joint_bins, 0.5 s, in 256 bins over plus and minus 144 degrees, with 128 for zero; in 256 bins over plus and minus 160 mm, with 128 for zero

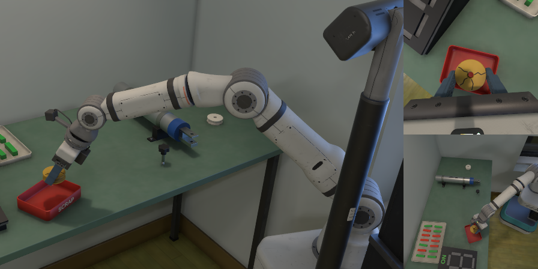R joints -64 46 67 0 39 1, 397 700 95, 21 43 -88, 90 -44 0, 57. Torso joints 379. Camera -828 774 900, 82 -32 -48, -31 -95 10

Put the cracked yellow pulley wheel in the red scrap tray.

128 129 128 128 127 127 109 128
